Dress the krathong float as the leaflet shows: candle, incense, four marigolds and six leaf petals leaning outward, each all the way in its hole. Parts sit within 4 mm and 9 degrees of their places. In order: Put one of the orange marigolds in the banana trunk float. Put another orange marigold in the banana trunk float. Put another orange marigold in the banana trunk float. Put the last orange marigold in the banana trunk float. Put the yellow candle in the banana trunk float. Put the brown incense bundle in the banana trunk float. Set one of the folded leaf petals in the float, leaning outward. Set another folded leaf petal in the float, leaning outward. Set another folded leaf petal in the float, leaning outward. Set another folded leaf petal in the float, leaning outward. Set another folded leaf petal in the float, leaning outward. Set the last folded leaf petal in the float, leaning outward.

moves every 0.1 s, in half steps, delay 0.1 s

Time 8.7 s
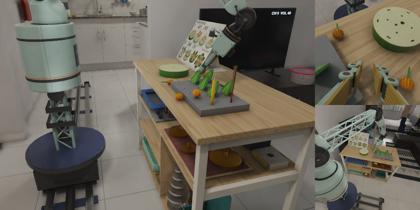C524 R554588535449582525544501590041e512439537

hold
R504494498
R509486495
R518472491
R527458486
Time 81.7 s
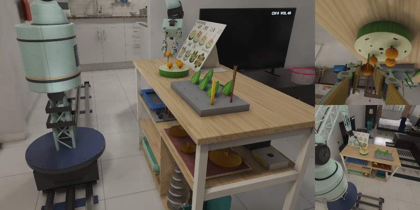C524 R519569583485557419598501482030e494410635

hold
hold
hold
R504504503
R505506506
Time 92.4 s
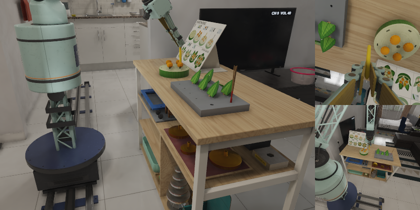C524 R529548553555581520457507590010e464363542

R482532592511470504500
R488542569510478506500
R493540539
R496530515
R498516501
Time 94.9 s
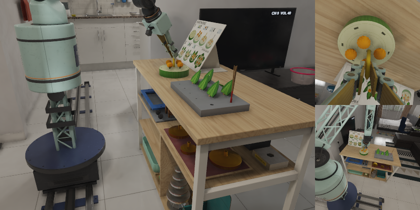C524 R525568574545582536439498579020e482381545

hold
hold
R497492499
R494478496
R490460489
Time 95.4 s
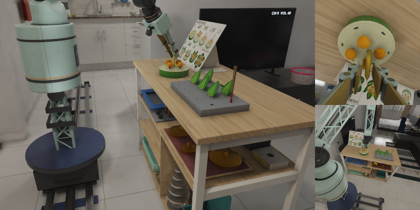C524 R524566574545582536439498579026e480378545

R487442482
R492436462500506500500
R503440436501514497500
R514454412501518497508
R519464401501520497500
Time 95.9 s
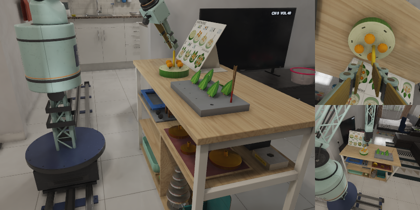C524 R523553565547581533443499582026e468367542

R525470395502522499500
R527476394501524502500
R529480393499524503500
R530482395498522501500
R531484393497522499500
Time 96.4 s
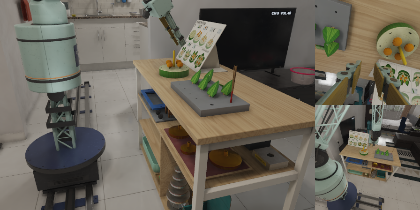C524 R529545538553581525461497592034e457362530

R531484393497524499500
R532486394497522499500
R534488393497522499500
R534490391497522499500
R535490393496522500500
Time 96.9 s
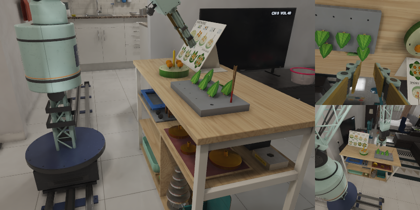C524 R539541506556581515481496598034e452364517

R536492394495520498500
R536492394495520498500
R538496393496522497500
R541496394496522497500
R543502395494520496500
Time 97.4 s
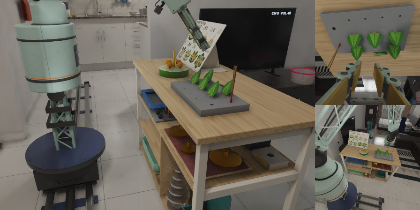C524 R547539480557582505496497600034e452368510

R547508398494518496500
R549516410494514496500
R549526428496510496500
R544528453496506496500
R531524478
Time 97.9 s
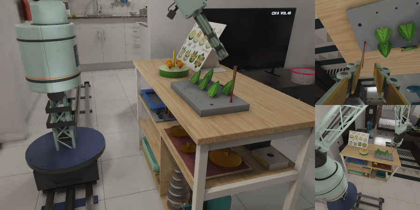C524 R560544454559581496509498600034e458380499

R518516495
R510506502
R505502502497502499500
hold
hold
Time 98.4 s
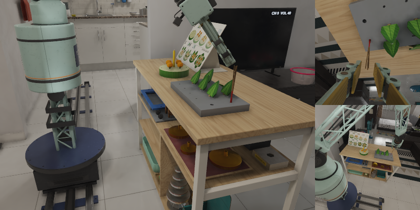C524 R563547452559580494510500599034e460382499

R506510499
R513522500499500498500
R524534499
R528536497
R522530495
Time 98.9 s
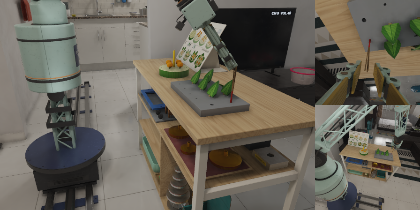C524 R566551452560580494510500599034e463386498

R516522496
R508508498499502498500
hold
hold
R500500500500500500466
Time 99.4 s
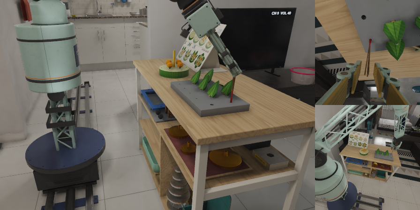C524 R570556452560580493511500599034e467391497

hold
hold
hold
hold
hold
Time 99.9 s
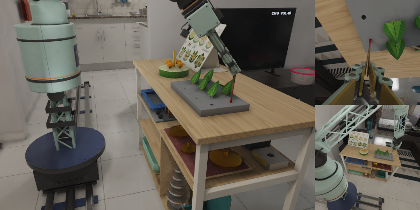C524 R570556452560580493511500599009e467391497

hold
hold
R500484500
R500468500
R499444503
R498432510
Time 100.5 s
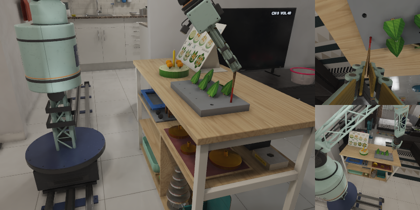C524 R570551452560580493511500599009e466389498

R488424533503504496500
R480426557507510492500
R472436577511516490500
R466452591515518490500
R466466600516520492500
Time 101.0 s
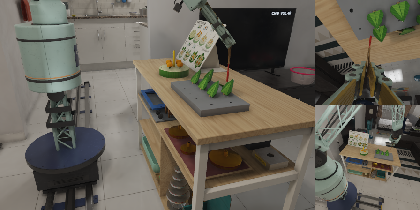C524 R565532465564576491521494598009e457372509

R465472603517520494500
R464478606516518496500
R463482604514518497500
R464486606510518497500
R464488606508516498500
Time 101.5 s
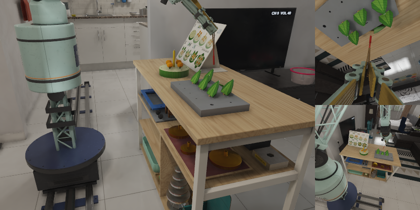C524 R554525492567573487538480590009e451359527

R464490606505516502500
R464492606504516503500
R464494606502514504500
R463494604500514504500
R462498607498512505500
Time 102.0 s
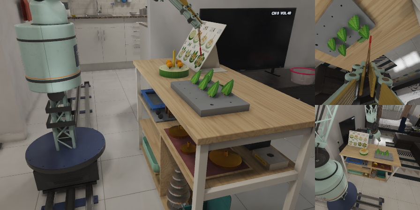C524 R544522520565573479552478583009e449351548

R464502606496512506500
R465508603495510507500
R466512600496510509500
R467518595494510510500
R466524593493508513500
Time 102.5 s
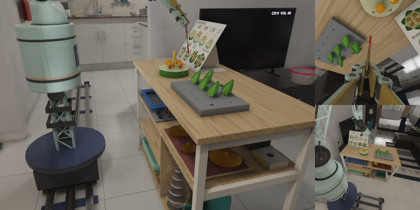C524 R533523548559575469561484577009e449347573

R470540591494508514500
R470554587493508517500
R478568567493506517500
R485572541495504516500
R494560519498502510500
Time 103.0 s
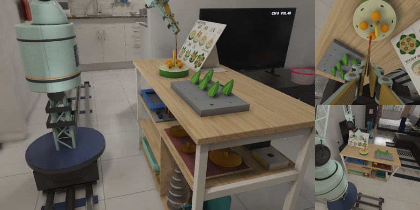C524 R525536569547579459568498574009e457354596

R497540508
R498520501
hold
hold
hold
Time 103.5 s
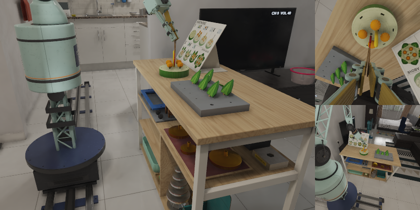C524 R525544570544580459568500573009e465361600

R501510502
R502518504
R502522504497498499500
R500522500
R500526500500500500500
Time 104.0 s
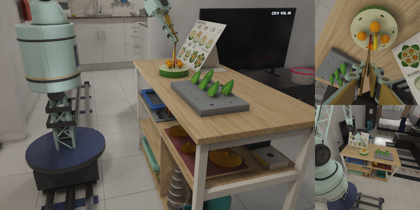C524 R525548571544580458568501574009e468364601

R500528500
R500522500
R500518500
hold
hold
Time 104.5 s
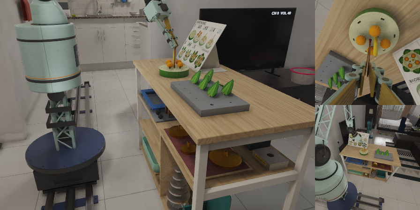C524 R525554571544580458568501573009e474369603

hold
hold
R500502500500500500517
hold
hold
hold
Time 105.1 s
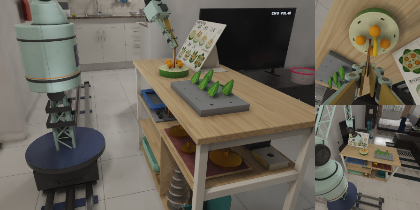C524 R525554571544579458568501574009e474370603

hold
hold
R498492501
R496480504
R492464506502500499500
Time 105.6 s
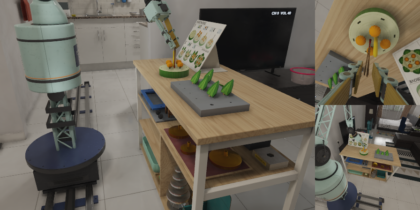C524 R525553571544579458568501574026e472368603

R490452507
R501452493504498496500
R520464472507496492500
R533482454512492489500
R536496452517490489500
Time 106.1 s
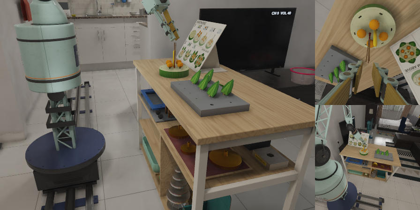C524 R525543569548579462567496574026e464360598

R535502453520488490500
R536506455520486490540
R533510454521486492540
R533512454521486492540
R536512455521486494540
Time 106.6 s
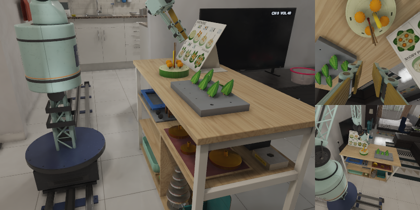C524 R536544556557580482557478579039e466360570

R536512455520484495540
R534516456518482495500
R534516456518482495500
R532516457517482498500
R532516457513480500500
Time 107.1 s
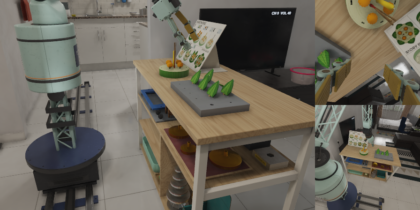C524 R545547545560580500546465581086e468364551

R532516457511480499500
R532516457509478500500
R532518457505476502500
R534518456504476503500
R532518457500476504500
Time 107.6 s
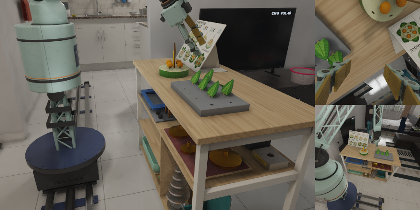C524 R554552533556580520529459586086e470374530

R534518456494474505500
R532520457492474506500
R533522459488474506500
R533522459483472506500
R534522461479472508500
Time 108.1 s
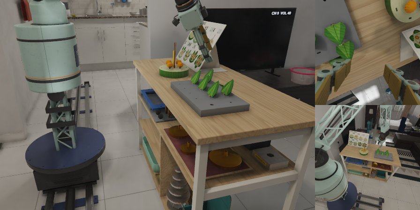C524 R562557522546585527511464593086e474381523

R533522459478474509500
R532524461475476508500
R533526463473476509500
R534530465472478507500
R535534467472478507500
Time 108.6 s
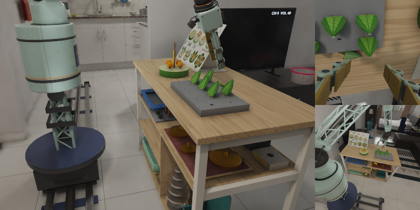C524 R571563511532593520488483598086e481390523

R533542472474482506500
R531550478479488504500
R521546489487494502500
R512530501
R504516504
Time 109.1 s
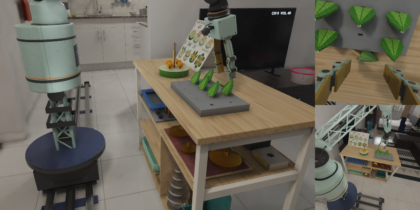C524 R580575504524597508473498596086e491402525

hold
hold
hold
R502514504499498498500
R506532504499496498500
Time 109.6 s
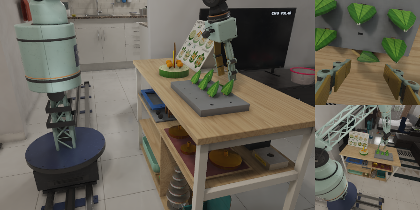C524 R580577504525597507473500596086e492403525

R512548505500496500500
R513550504500496500500
R511544504499498498500
R508532503
R505516502
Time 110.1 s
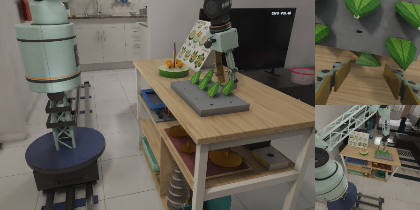C524 R583589505525597508470500596086e497412525

hold
hold
hold
hold
R500500500500500500489
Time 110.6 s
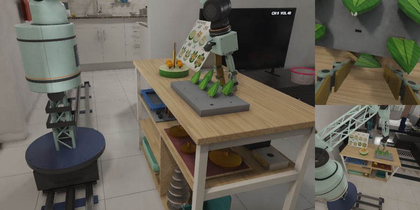C524 R583590506525596507471500596086e497413525

hold
hold
hold
hold
hold
R500500500500500500494
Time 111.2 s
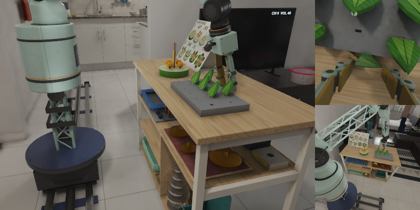C524 R583590506525596507471500596075e497413525

hold
hold
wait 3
R505492497
R512486494502496499500
R521486489505488497500
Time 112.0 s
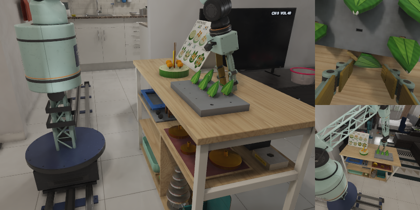C524 R584589505525596507470501595073e497413525

R530494485510480497500
R540498482515474495500
R544498480518472491500
R542498481520470486500
R540498482520470481500
